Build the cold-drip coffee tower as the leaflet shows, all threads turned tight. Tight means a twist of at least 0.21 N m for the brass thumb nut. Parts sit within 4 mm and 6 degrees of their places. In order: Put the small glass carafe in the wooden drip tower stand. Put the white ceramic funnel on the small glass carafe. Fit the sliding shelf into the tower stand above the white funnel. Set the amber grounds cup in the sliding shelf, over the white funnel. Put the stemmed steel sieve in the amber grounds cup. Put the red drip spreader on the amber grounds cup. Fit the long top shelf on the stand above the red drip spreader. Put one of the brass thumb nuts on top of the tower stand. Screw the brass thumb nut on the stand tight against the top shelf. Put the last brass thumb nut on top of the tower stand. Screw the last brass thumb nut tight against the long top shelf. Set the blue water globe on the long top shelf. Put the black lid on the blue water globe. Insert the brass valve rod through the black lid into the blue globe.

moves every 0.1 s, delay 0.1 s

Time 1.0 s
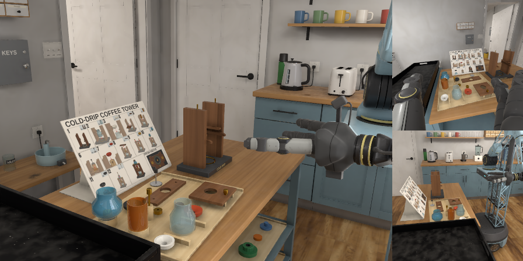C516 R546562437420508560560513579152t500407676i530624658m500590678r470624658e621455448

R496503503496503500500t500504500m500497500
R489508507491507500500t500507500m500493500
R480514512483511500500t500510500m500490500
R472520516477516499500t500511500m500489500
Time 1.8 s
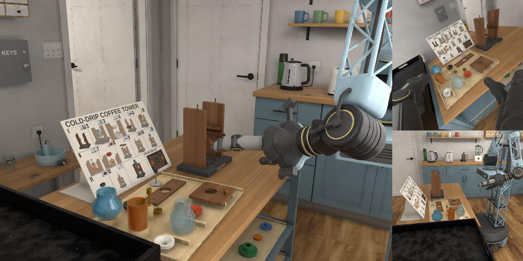C516 R530576447444545570582540540124t500424676i530623659m500571678r470623659e608454457

R465524523468515494500t500507500m500489500e481486538
R468522522470513494500t500508500m500488500
R471521520471511495500t500508500m500488500
R473520519473509495500t500508500m500488500
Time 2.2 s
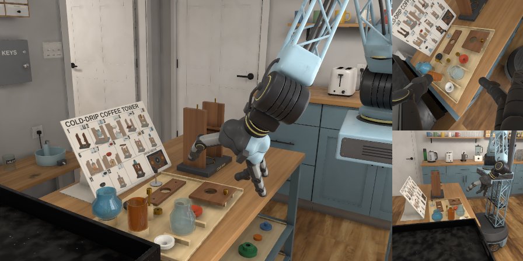C516 R515587456464576553591542502104t500431676i530623659m500558678r470623659e598449472

R475519520474507495500t500508500m500495500e484493537
R476519519475506495500t500509499m500495500e487496531
R478518517476504496500t500509499e487499528
R479516516479503497500t500510500e484500529
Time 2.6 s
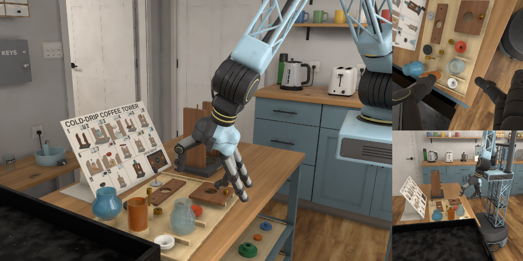C516 R506595462474592529592533480089t500439676i530623659m500550678r470623659e590447486

R481515515480503497500t500498500e480502533
R483515514482502498500t500505500i500500499m500487499r500500499e479504536
R485514513484501498500t500501500i500502498m500499500r500502498e479506537
R491509509488500498500t500505500e484505529
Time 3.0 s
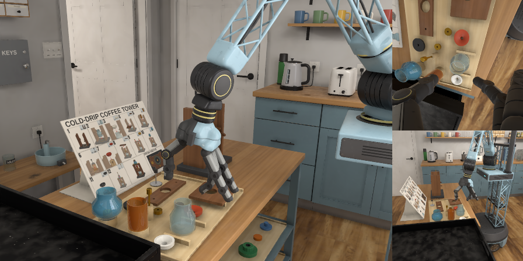C516 R496603468479598501592520466075t500444676i530621660m500543678r470621660e582448498

R497504504t500501500m500504500e493502516
Rt500504500i500505496m500503500r500505496
hold
R501500500500500500500i500503497r500503497
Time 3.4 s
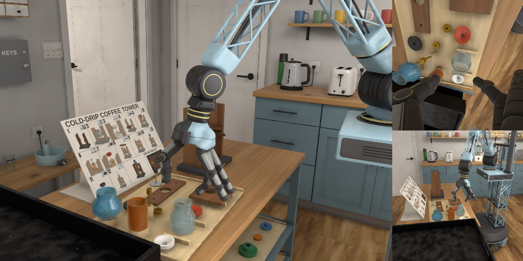C516 R494604469481598493592515465075t500448676i530623658m500546678r470623658e578450505

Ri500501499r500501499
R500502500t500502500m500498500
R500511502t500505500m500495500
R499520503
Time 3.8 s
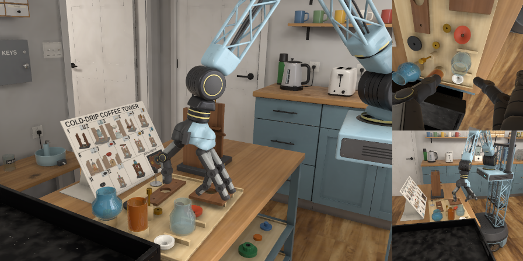C516 R494605469481598493592515465073t500450676i530625656m500546678r470625656e577450505

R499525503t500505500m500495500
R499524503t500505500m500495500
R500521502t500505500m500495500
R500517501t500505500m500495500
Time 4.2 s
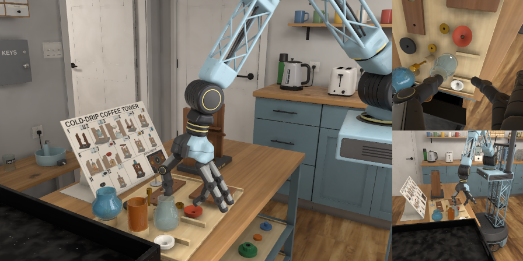C516 R494615471481598493592515465062t500455676i530625657m500540678r470625657e572455504

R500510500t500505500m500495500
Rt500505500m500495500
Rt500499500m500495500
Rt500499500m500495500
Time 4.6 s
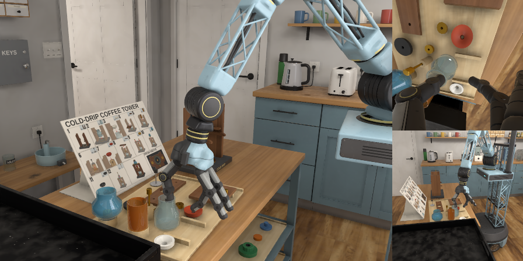C516 R494619471481598493592515465052t500460676i530625657m500535678r470625657e569457503

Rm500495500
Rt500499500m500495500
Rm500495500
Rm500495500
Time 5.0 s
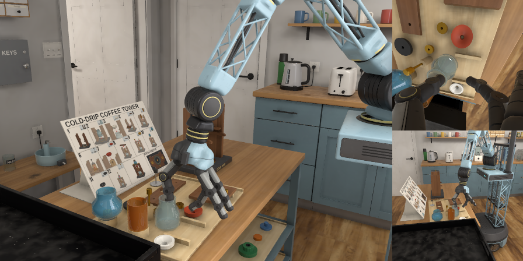C516 R494619471481598493592515465047t500459676i530625657m500529678r470625657e569457503

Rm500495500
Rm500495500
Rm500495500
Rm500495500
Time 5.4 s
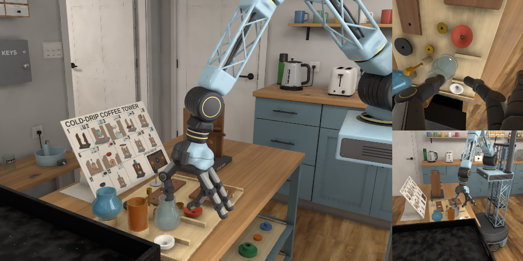C516 R494619471481598493592515465042t500458676i530625657m500523678r470625657e569457503

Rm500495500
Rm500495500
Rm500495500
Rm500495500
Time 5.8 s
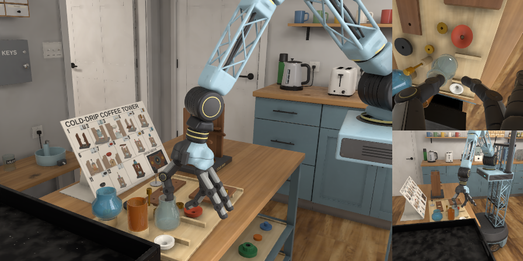C516 R494619471481598493592515465037t500458676i530625657m500518678r470625657e569457503

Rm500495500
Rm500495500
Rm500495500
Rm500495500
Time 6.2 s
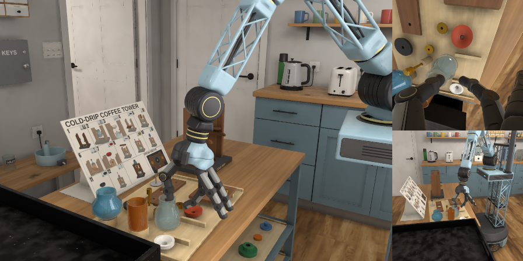C516 R494619471481598493592515465030t500458676i530625657m500512678r470625657e569457503

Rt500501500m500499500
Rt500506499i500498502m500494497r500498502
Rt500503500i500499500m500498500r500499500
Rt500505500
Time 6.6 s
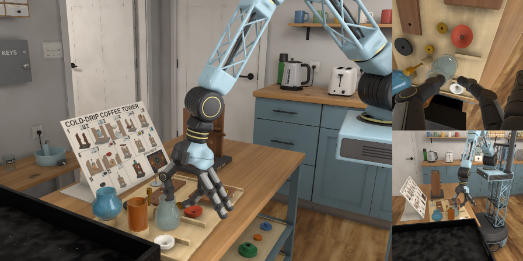C516 R494619471481598493592515465024t500460676i530625657m500507677r470625657e569457503

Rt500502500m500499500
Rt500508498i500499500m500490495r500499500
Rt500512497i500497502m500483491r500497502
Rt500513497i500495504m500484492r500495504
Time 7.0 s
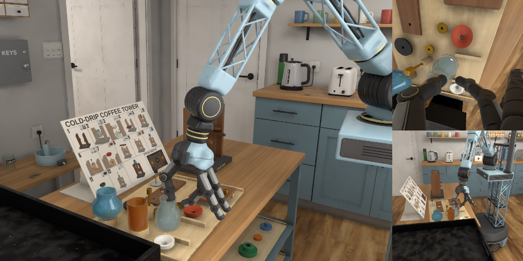C516 R494619471481598493592515465014t500465675i530618663m500502675r470618663e569457503

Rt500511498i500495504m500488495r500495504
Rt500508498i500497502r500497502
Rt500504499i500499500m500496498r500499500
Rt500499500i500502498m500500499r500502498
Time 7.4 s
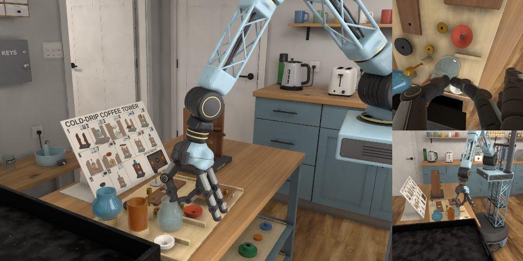C516 R494618471481598493592515465000t500472674i530610669m500493672r470610669e569457503

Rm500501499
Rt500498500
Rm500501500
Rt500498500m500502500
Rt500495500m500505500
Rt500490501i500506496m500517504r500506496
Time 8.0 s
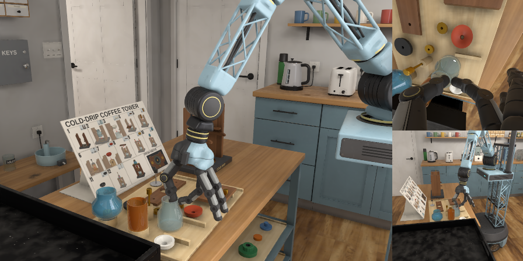C516 R494619471481598493592515465003t500469674i530613667m500495671r470613667e569457503

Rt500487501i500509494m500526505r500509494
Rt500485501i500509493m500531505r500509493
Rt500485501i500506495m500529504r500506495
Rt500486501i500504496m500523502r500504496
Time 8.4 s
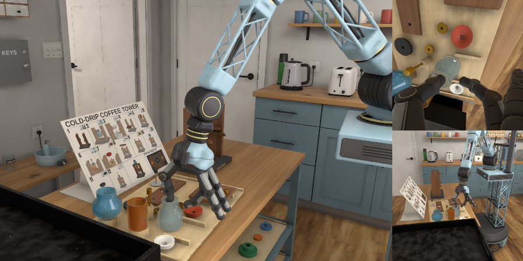C516 R494619471481598493592515465037t500458675i530620661m500519676r470620661e569457503

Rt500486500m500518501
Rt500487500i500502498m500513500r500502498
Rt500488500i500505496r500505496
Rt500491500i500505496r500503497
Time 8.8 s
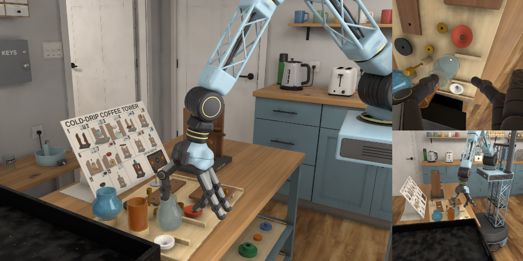C516 R494619471481598493592515465077t500443676i530621661m500543678r470621661e569457503

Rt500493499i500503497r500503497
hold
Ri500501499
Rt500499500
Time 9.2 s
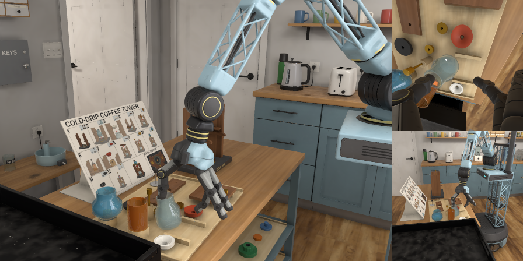C516 R494619471481598493592515465089t500435676i530624658m500547678r470624657e569457503

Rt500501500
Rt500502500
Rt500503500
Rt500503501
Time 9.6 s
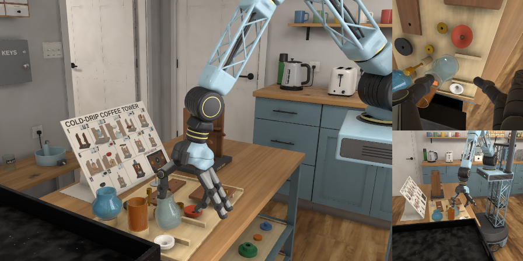C516 R494618471481598493592515465089t500435675i530624658m500547678r470624657e569457503

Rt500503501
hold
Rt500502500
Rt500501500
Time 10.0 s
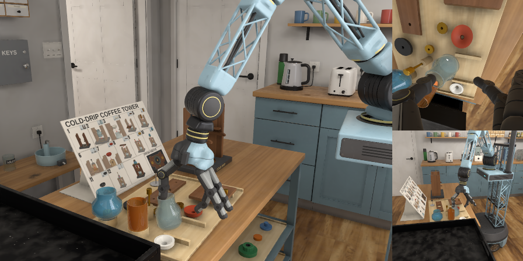C516 R494618471481598493592515465086t500438676i530624658m500547678r470624657e569457503

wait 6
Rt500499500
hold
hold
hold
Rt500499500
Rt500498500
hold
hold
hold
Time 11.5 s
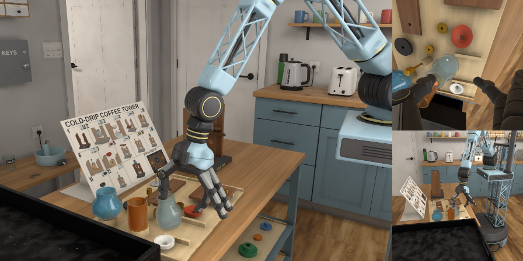C516 R494618471481598493592515465086t500438676i530624658m500547678r470624657e569457503

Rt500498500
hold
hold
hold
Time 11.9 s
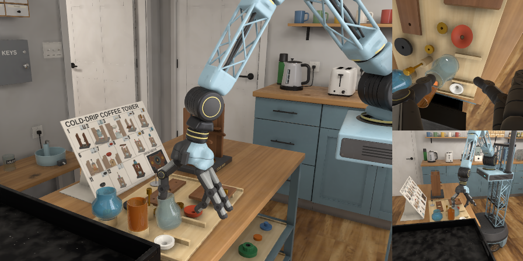C516 R494619471481598493592515465087t500437676i530624658m500547678r470624657e569457503

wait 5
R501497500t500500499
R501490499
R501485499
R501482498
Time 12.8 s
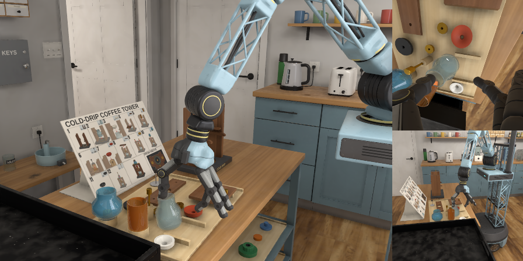C516 R494617470481598493592515465087t500437676i530624658m500547678r470624657e570456503

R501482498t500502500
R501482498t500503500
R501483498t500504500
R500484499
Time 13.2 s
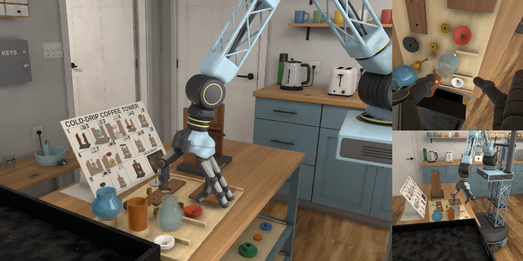C516 R494609470481598493592515465086t500438675i530624658m500547678r470625657e575452505

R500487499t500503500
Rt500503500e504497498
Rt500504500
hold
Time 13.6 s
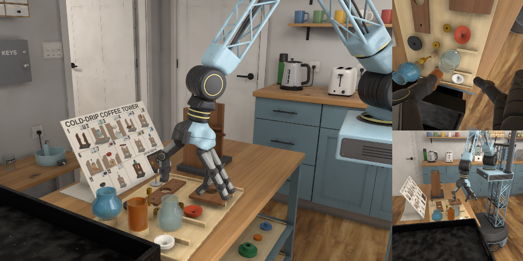C516 R494604469481598493592515465083t500441675i530624658m500547678r470625657e577450506

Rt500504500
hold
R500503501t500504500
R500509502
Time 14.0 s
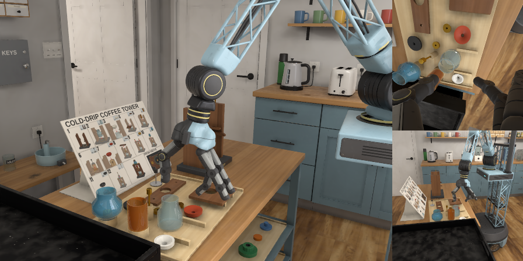C516 R494604469481598493592515465079t500445675i530624658m500547678r470625657e577450505

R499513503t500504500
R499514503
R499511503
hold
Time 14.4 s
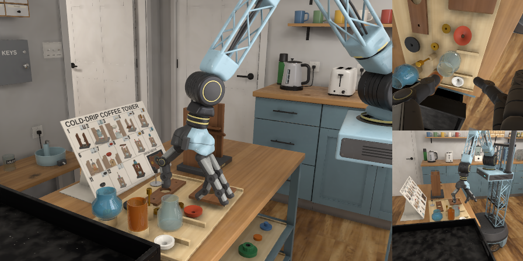C516 R494609470481598493592515465076t500448675i530624658m500547678r470625657e575452505

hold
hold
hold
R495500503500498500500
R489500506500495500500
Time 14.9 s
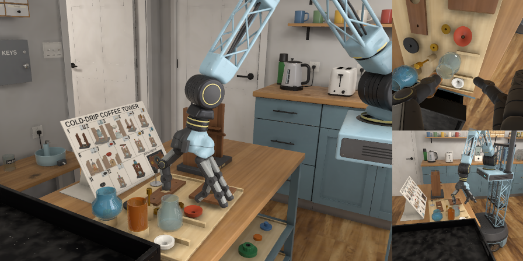C516 R494610470481598493592515465075t500449675i530624658m500547678r470625657e574453505

R484500510500493500500
R482499511500492500500
R484499509499493500500
R488499506499495501500
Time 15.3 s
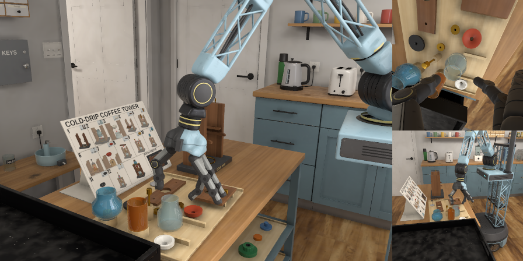C516 R488610474482598492595515473075t500449675i530624658m500547678r470625657e570455510

R494500504
R498499500500499500500
hold
hold
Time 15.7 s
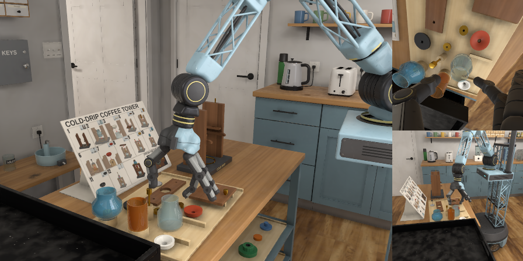C516 R485610475482598490596515478075t500449675i530624658m500547678r470625657e568457514

R501508501t500502500i500501499m500498500
R501517500t500505500m500495500
R500521500
R500517500t500505500m500495500e492509493
